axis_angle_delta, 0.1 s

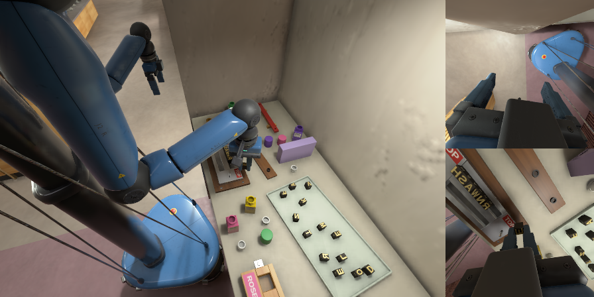R 358 -229 76, 0 -1 -100, 73 -68 1, 17. L 299 329 143, 1 1 -100, -56 -83 -1, 94. Base. Camera 91 -536 629, 34 57 -75, 82 -57 -6

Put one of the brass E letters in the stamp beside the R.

right position: -1.1 4.5 -0.2; rotation: 0.02 0.02 1.00 17.0; gripper: 0.0
left position: 0.0 0.0 0.0
base: 0.0 0.0 0.0
